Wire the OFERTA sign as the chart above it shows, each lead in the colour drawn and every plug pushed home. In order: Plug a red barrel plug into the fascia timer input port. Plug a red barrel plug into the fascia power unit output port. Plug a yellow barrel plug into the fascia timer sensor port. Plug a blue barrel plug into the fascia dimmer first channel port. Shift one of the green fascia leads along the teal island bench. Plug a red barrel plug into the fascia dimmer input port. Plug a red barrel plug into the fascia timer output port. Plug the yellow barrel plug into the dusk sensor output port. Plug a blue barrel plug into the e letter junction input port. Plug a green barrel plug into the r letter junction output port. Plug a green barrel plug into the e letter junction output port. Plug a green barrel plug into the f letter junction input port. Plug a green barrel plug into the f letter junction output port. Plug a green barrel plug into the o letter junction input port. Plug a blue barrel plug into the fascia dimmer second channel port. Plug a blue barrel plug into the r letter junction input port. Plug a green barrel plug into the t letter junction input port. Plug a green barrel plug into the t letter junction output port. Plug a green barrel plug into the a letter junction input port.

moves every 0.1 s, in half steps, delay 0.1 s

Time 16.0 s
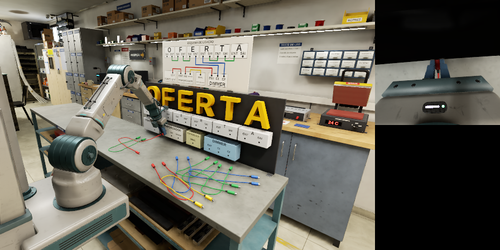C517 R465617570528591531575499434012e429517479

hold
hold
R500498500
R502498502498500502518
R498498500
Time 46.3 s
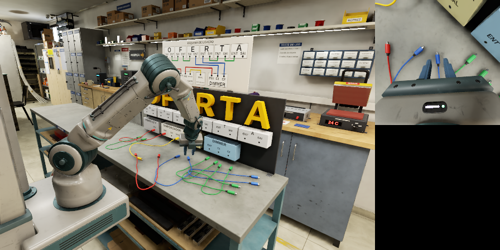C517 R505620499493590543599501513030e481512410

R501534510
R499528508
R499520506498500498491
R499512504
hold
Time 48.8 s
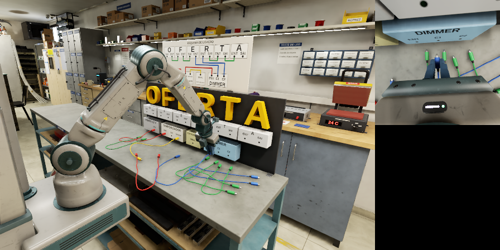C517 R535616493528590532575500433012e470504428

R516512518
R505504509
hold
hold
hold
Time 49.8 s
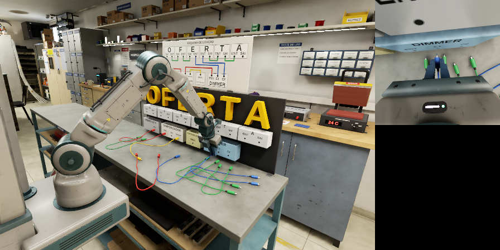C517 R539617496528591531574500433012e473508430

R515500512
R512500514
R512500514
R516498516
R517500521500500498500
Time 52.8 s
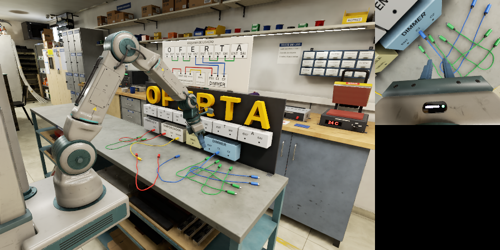C517 R518600480535594503511500401026e442490436

R423506443499566508500
R423508443501564508500
R423514445501564508500
R425524445501564508500
R428536448501562506500
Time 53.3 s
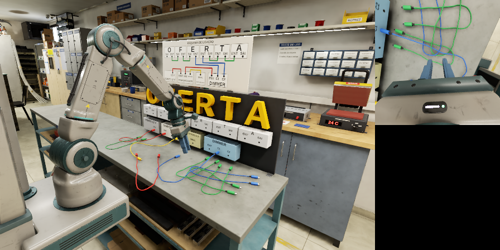C517 R499602466526596487456500410026e431486434

R445556456501550506500
R466568467501536504500
R489566478502518502500
R502550488
R503526492
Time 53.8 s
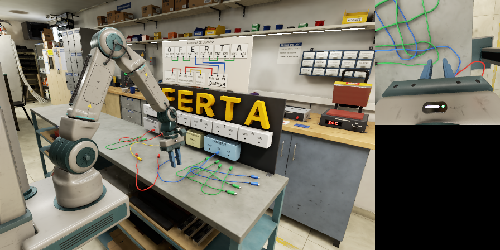C517 R491617458519596482433499425026e434489441

R502510498500500500500
hold
hold
hold
R505514497
R507528495
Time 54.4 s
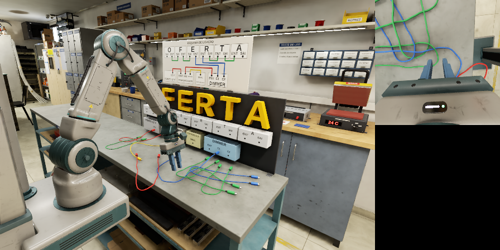C517 R491618458519596482433499425026e435490442

R509536493
R507532493
R505526495
R505520497
hold
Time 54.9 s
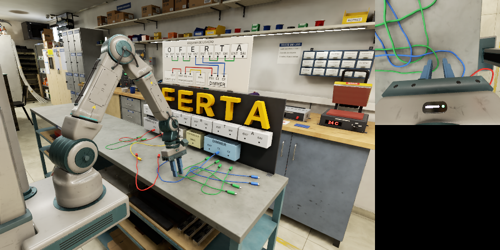C517 R493626456519596482433499425026e440494447

hold
R500500498500500500490
hold
R500500500500500500485
R500500500
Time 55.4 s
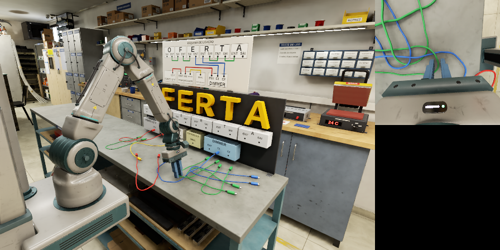C517 R493627456519596482433499425004e440494447

R498500498
R493494489
R485486478
R475474462502496502500
R468464453503492505500
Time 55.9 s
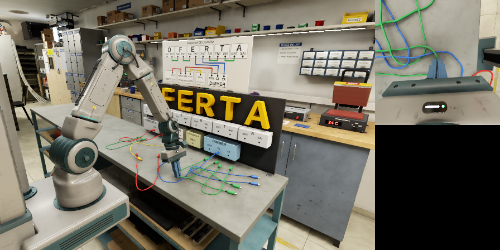C517 R491625453519597482434499425003e438492443

R465456449505488507500
R465452449507482509500
R469448449507480511500
R470444452507478511500
R476438456506478513500
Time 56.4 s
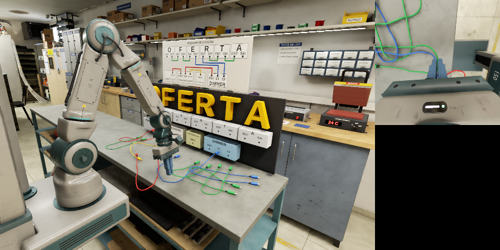C517 R483613441514598490444500417003e428482421

R481434461506478513500
R490428468506478513500
R496426473504478513500
R501424478504478513500
R507424481505480511500
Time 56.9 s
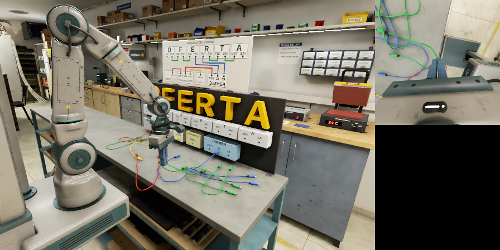C517 R479596432505600497462499408003e414479406

R512422485503484508500
R517422490501490506500
R525424495
R529426498
R532426500
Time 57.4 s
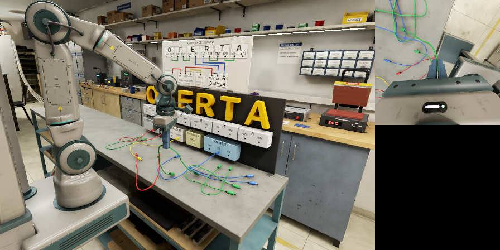C517 R484576429499600500471500404003e409479401

R536428505
R537436507
R535444509
R529458508
R522470505
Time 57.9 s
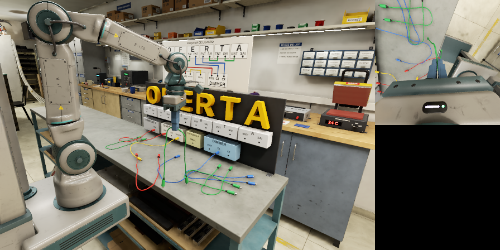C517 R492560431499600500471499404003e412479403

R512484504
hold
R500500500
hold
hold
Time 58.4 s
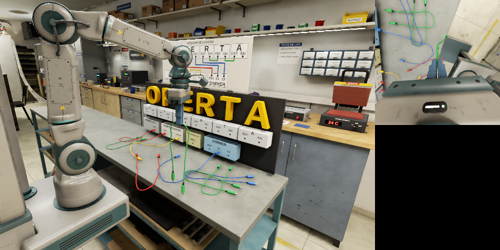C517 R494557431499600500471499404003e413479404

hold
hold
hold
hold
hold
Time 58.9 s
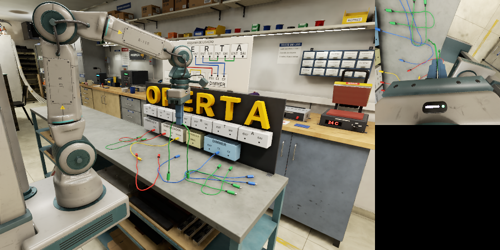C517 R494557431500600500471500404003e413479404

hold
hold
hold
hold
hold
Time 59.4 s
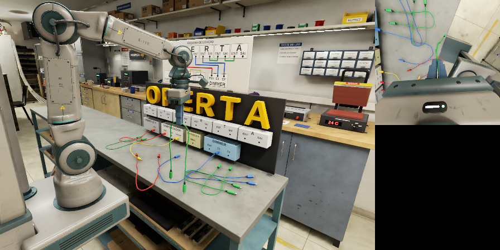C517 R494557431500600500471500404003e413479404

hold
hold
hold
hold
hold
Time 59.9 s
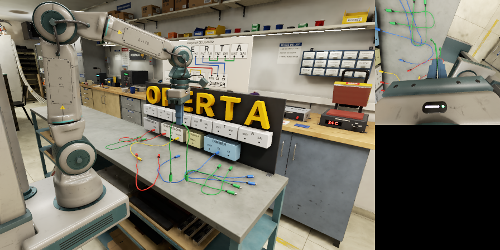C517 R494557431500600500471500404003e413479404

hold
hold
hold
hold
hold
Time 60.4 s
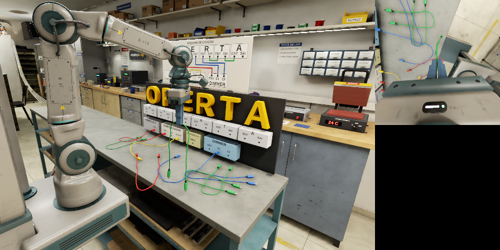C517 R494557431500600500471500404003e413479404

hold
hold
hold
hold
hold
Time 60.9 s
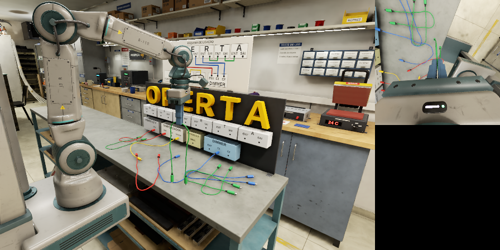C517 R494557431500600500471500404003e413479404

hold
hold
hold
hold
hold
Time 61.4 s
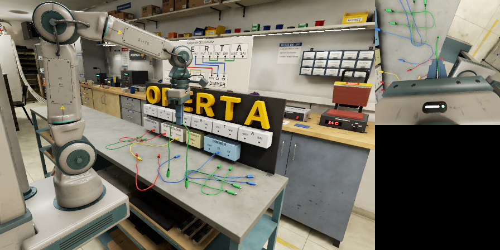C517 R494557431500600500471500404003e413479404

hold
hold
hold
hold
hold
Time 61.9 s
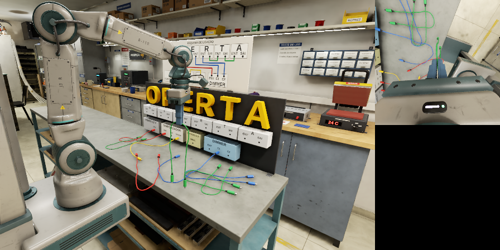C517 R494557431500600500471500404003e413479404

hold
hold
hold
hold
hold
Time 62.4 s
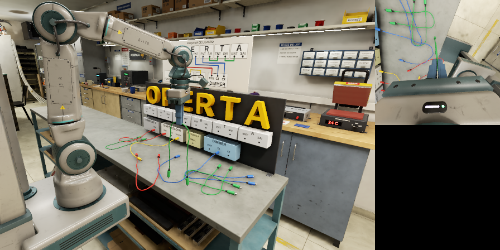C517 R494557431500600500471500404003e413479404

hold
hold
hold
hold
hold
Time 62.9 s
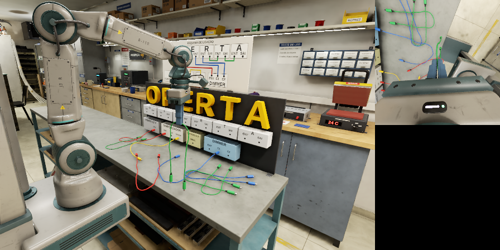C517 R494557431500600500471500404003e413479404

hold
hold
hold
hold
hold
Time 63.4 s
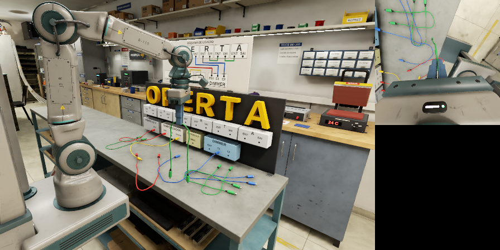C517 R494557431500600500471500404003e413479404

hold
hold
hold
hold
hold
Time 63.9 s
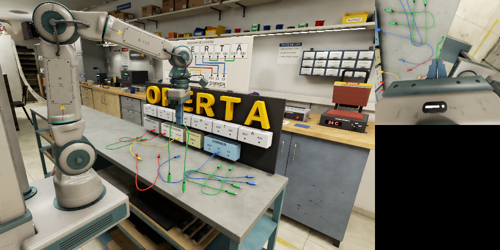C517 R494557431500600500471499404003e413479404

hold
hold
hold
hold
hold
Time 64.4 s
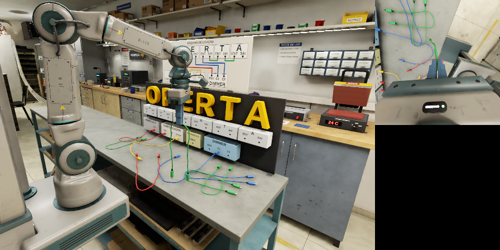C517 R494557431500600500471500404003e413479404

hold
hold
R513498492
R530496484500502500500
R550494471500508500500
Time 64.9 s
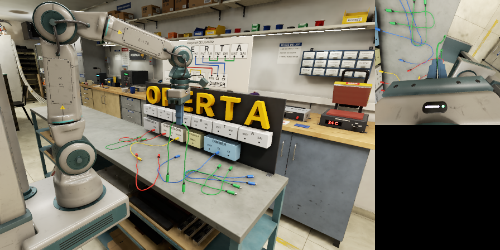C517 R496557430500600500471500404003e415479405

R564492462498516498500
R566492459498528498500
R564494460499536496500
R557496463499540496500
R551498465499542496500
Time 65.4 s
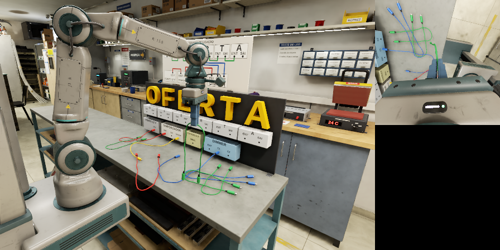C517 R511555421501600499451499413003e425480411

R549498466498542498500
R547498468498542498500
R547500468496540497500
R545502468496540497500
R547504468496540497500
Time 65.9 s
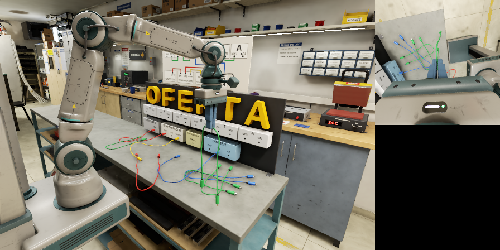C517 R523555413502600496424499436003e436483415

R547506468498542498500
R544508470498542498500
R545510468496542497500
R543512469496540497500
R543518469496540497500
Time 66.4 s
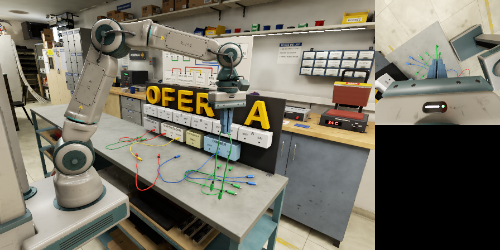C517 R535557405501600493405499467003e448488419

R538524473496540497500
R534532474496540499500
R522542485498540500500
R509550491498540500500
R494552501496542499500
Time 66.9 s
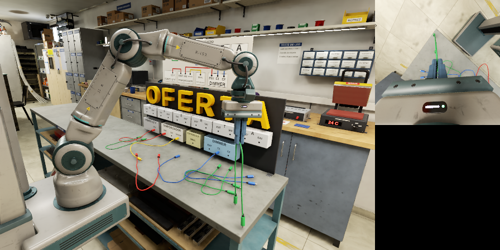C517 R542564399499599490400499499003e456493421

R480550511496542499500
R471550520496540501500
R465548523498540502500
R456552528498538502500
R449558533498534500500
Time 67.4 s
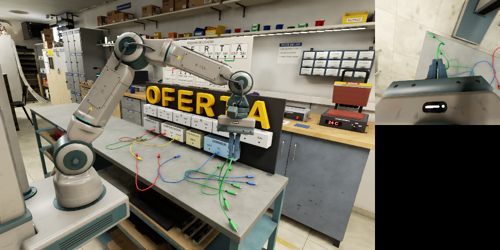C517 R536578402494599488407499538003e456494427

R444560539498522500500
R442560539500512500500e472488510
R442560541e475488507
R440558540e477490509
R442558543e478494513
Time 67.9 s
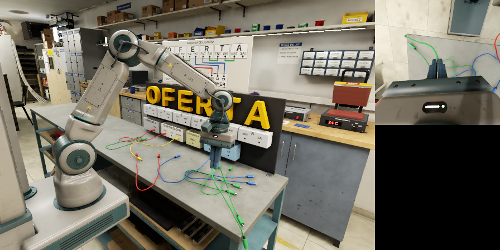C517 R522593412493599488414500550003e449491431

R442558543
R440558540
R440558540
R442560541500500502500
R444562539
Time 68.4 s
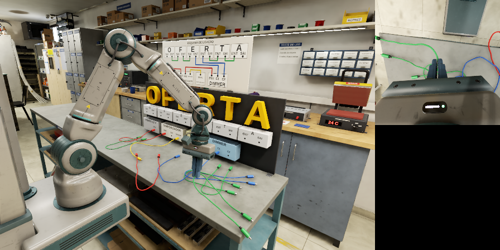C517 R507608422493599488413500550003e445491435

R449560535
R453556534
R460550527
R469546522
R478536515
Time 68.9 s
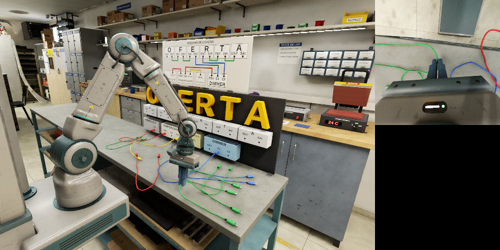C517 R496622431492599487413500550003e446494442

R485526510500500500519
R493514505
hold
hold
hold
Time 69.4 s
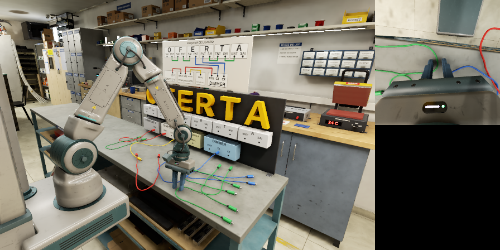C517 R493627432492599487413500550022e447496443

hold
R502478502500500500508
R503454505500496500500
R503422506500486500500
R503404505498472500500
R506396503496454501500
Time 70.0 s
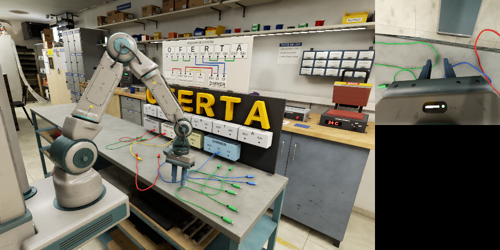C517 R494616433493599487410500545030e438489438

R504402503494440501500
R503412505494434501500
R501422508494432501500
R500430514494432501500
R499434522494432501500
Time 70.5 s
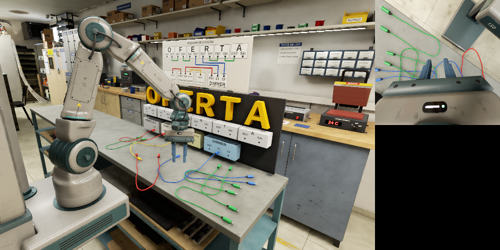C517 R494593435501598481400500493030e425482423

R492438529494434499500
R489442535494434497500
R486448543494432497500
R483456550494432497500
R478464558494434497500
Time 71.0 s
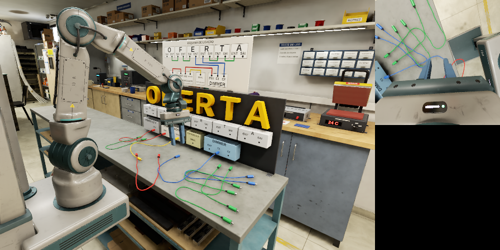C517 R492578444514597481421499438030e418480412

R476472561497434495500
R475478563497434495500
R473484565499432496500
R473488567499432496500
R470494569499432494500
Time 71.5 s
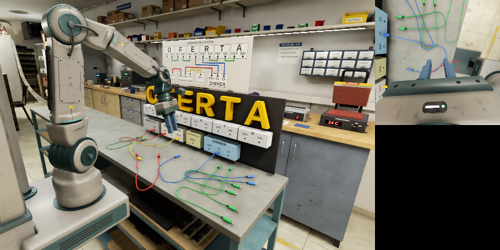C517 R486572460527596490469499405030e414479407

R470500569501434494500
R470504569501434494500
R471508567501434494500
R469514566501432494500
R469520564503432496500
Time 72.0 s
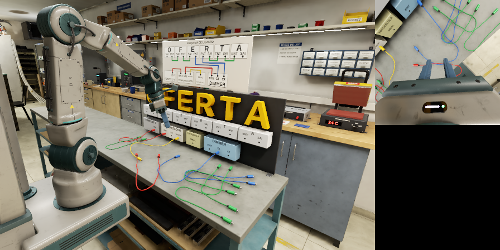C517 R479573477532594508527499404030e414479407

R469524562505432497500
R470530558505434497500
R472538555505434495500
R475546549505432497500
R476552541505432497500
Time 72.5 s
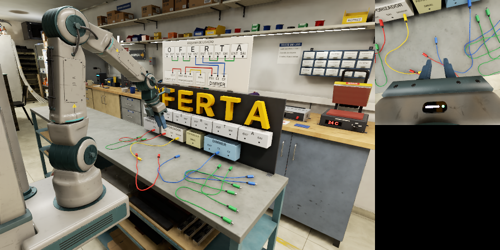C517 R471581492525593528576499435030e415480414

R481556534506434497500
R482560530506436497500e530510546
R486570526504440499500e552514549
R487584522504442499500
R487592520504450501500
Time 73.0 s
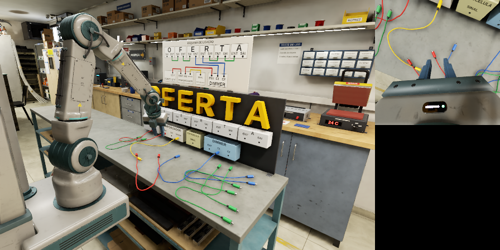C517 R466597500507591540599500484030e425483427

R489594519504462501500
R494580515502478500500
R496562512502490500500
R497536508
hold
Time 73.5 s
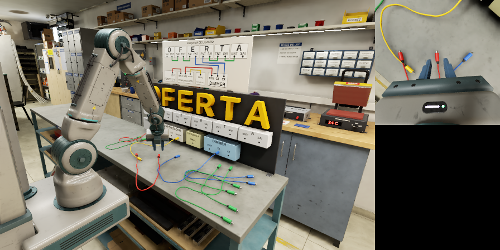C517 R464617504497590543600501507030e441490437

hold
hold
R500500500
R500504502
R499516506
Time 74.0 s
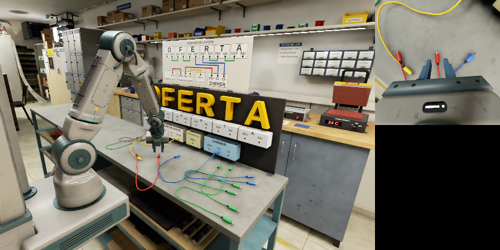C517 R464617504497590543600500507030e442490437

R498528512
R498534514
R498534514
R499528510
R499518506
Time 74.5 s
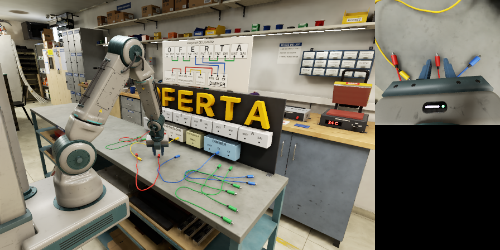C517 R464625507497590543600500507030e451496440

R500508502
hold
hold
R500500500502500500491
hold
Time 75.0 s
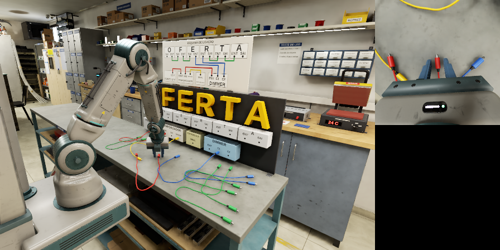C517 R464626508497590543600500507030e453497439

hold
hold
R500500502500500500479
hold
hold
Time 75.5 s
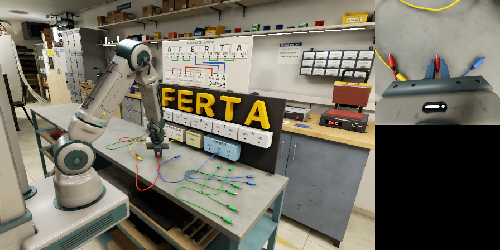C517 R464626508496590544600501507012e454497439

hold
R500496498
R503480496
R506460489
R519440476
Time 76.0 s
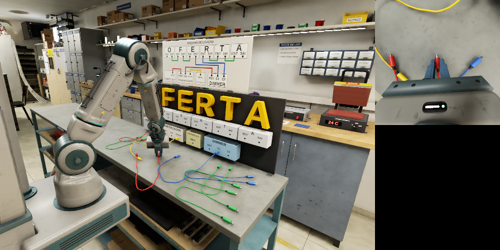C517 R464623507496590544600500507012e449494439

R538432461
R561436450
R578450446
R590464446498506500500
R594472448498512500500
